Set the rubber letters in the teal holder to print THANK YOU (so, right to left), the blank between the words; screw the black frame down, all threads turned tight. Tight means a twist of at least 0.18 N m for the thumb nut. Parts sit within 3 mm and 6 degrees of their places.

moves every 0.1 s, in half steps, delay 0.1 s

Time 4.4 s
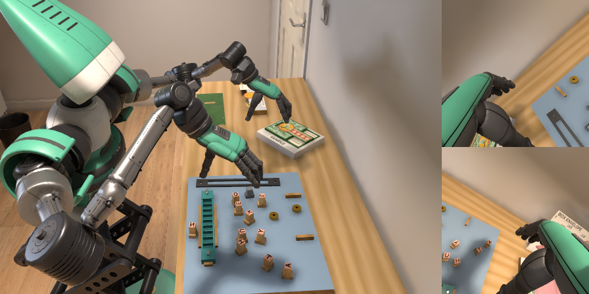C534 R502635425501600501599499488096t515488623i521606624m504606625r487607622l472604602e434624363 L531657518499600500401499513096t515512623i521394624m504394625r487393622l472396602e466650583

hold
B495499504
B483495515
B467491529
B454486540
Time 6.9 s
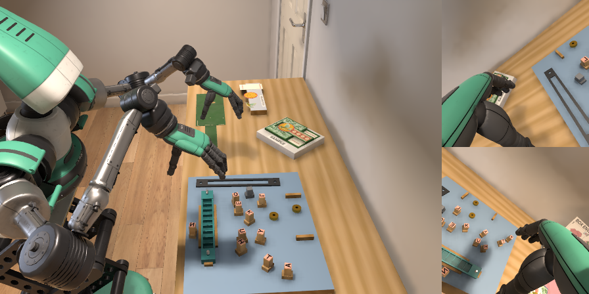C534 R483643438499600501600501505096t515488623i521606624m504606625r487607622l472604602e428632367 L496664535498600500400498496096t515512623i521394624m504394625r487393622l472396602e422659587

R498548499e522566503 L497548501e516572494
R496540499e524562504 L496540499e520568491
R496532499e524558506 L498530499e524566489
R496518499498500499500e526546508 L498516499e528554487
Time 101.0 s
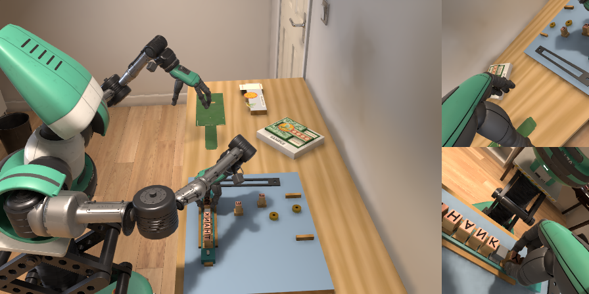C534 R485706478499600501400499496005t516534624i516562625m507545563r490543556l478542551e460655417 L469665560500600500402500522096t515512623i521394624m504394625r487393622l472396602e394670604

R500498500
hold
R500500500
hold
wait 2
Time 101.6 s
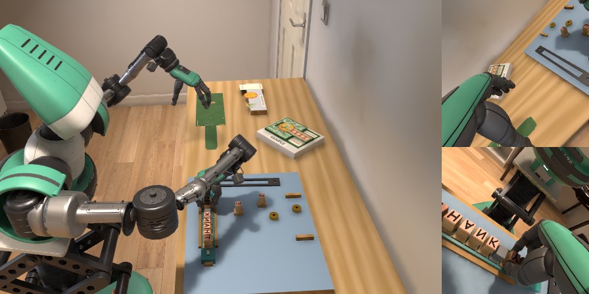C534 R485706478499600501400499496005t516533625i516562626m507545563r490543556l478542551e460655417 L469665560500600500402500522096t515512623i521394624m504394625r487393622l472396602e394670604

Rt501509498i501491498
Rt500499500i499503501m500500501
Rt499480503i498521503m500498503r500499502l500500501
Rt499465501i499532501m500499507r500498506l500500503
Rt499458498i499535497m500499509r500498505l501497505
Ri501525495r500498507l501498507
Rm500500505r500499505
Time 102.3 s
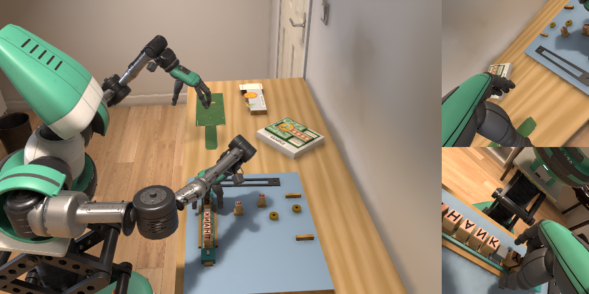C534 R485706478499600501400499496050t515502626i514592627m507543570r490541560l478541554e460655417 L469665560500600500402500522096t515512623i521394624m504394625r487393622l472396602e394670604

Rr500500504l500500504
Rr500500502
hold
R500488500t500510502i500489502l501500500
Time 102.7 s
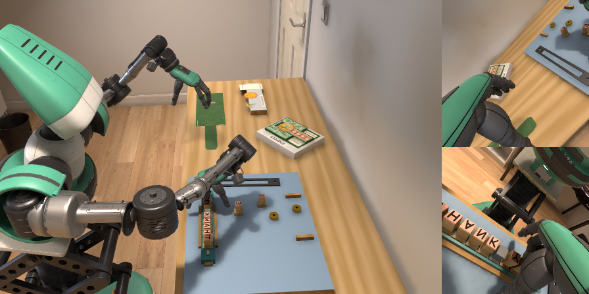C534 R485706478499600501400499496072t515488623i515606623m507543575r490540566l478539560e460655417 L469665560500600500402500522096t515512623i521394624m504394625r487393622l472396602e394670604

R502468501500502500500t500515501i500483500
R507452512500514500500t500515499i500484497
R517450528500534500500t500511494i500488489
R528464542499554502500t501510487i501489484
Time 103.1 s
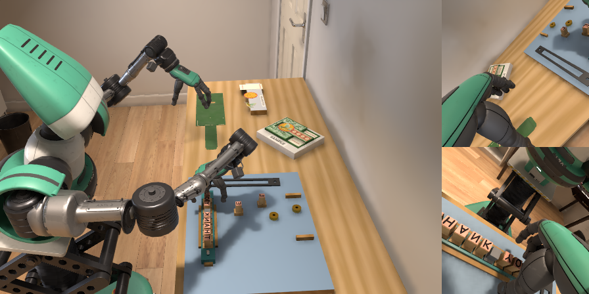C534 R486699479499600501400499503047t515504623i515588622m507543575r490540566l479539560e460653418 L469665560500600500402500522096t515512623i521394624m504394625r487393622l472396602e394670604

R534484551499564502500t501511484i500496492e500492519
R534500553500566500500t500505491i500497493
R534502553500568500500i499500499
R533502555500568500500t499502501i500496499m500500498r500500499l500500499
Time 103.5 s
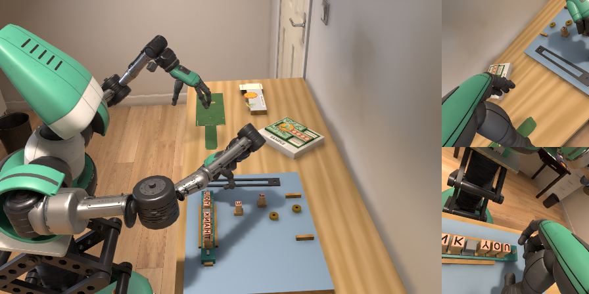C534 R492696489499600501410499544032t516514609i515579609m507543575r490540566l479539559e460652422 L469665560500600500402500522096t515512623i521394624m504394625r487393622l472396602e394670604

R535504556500568500500t500501499i500499500m500501500r500501500l500499500e499498504
R535504556499568497500t500504499i500497499m500500499r500500499l500500499e500494500
R536504555499568497500t501505498i501496498m500500497r500500497l500500497e499492497
R534504553500568500500t501505499i501496499r500500497l501500497e500494500
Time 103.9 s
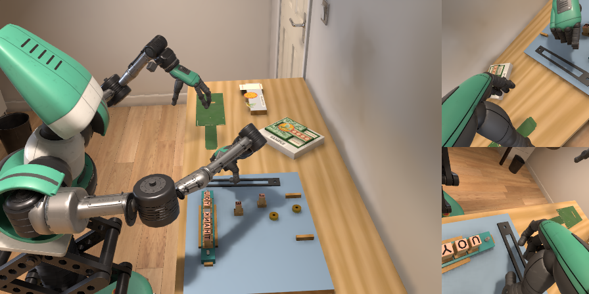C534 R500697502499600500445500584027t515518608i516576608m507543573r490540565l479539558e460652423 L469665560500600500402500522096t515512623i521394624m504394625r487393622l472396602e394670604

R534504553500568500500t501498498i500502499m500500501r500500501l500500501e499490504
R533504552501564498500t500497499r500500502l500500502e499490504
R529512550501558498500r500500502e499490509
R523522539501546498500r500500501l500500501
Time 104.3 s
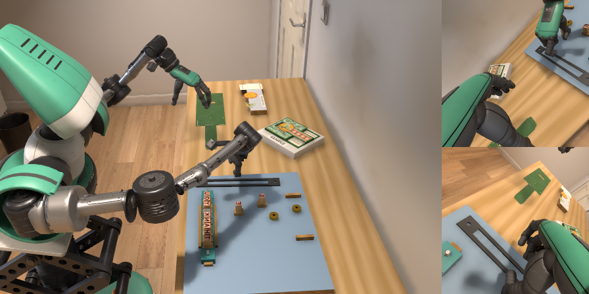C534 R506698512499600500486500599029t516517607i516578607m507543574r490540565l478539559e460650425 L469665560500600500402500522096t515512623i521394624m504394625r487393622l472396602e394670604

R515530524501530498500
R507530512501516498500
R502518504
hold
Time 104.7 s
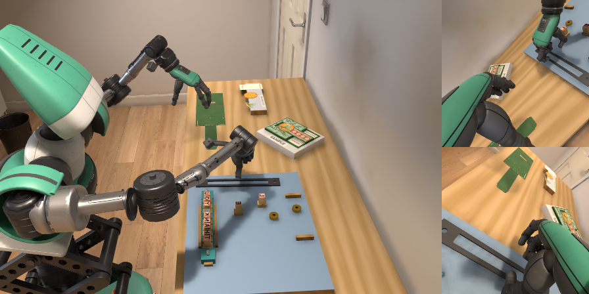C534 R509704516499600500501500600029t516517607i516578607m507543574r490540566l478539559e460651426 L469665560500600500402500522096t515512623i521394624m504394625r487393622l472396602e394670604

hold
R500518500
R500538500498500499500
R500556500
R500556500
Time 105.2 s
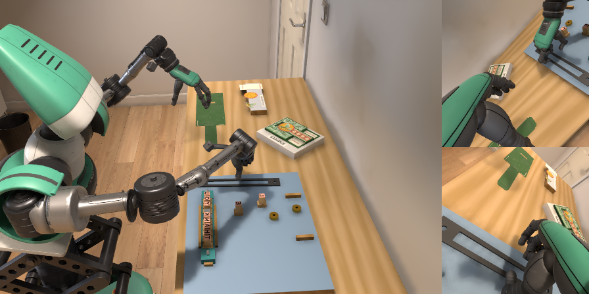C534 R509707516500600500501500600029t516517607i516578607m507543574r490540566l478539559e460653426 L469665560500600500402500522096t515512623i521394624m504394625r487393622l472396602e394670604

R499548502e499520504
R500534500e499512504
R500522500e501508503
R498516499e500508500
